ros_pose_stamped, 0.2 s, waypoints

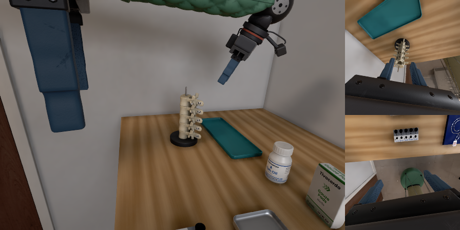R 637 76 289, 0 0 -100, 0 -100 0, 110. L 1007 346 235, -31 31 -90, -71 -70 0, 42. Camera 659 -124 337, 34 87 -37, 93 -36 2
right_pose: {position: {x: 0.6367, y: 0.0759, z: 0.2889}, orientation: {x: 1.000, y: 0.000, z: -0.001, w: 0.001}}
right_gripper: {position: 0.1100}
left_pose: {position: {x: 1.0073, y: 0.3459, z: 0.2352}, orientation: {x: -0.899, y: 0.375, z: 0.210, w: 0.086}}
left_gripper: {position: 0.0419}

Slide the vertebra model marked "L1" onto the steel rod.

finished: true
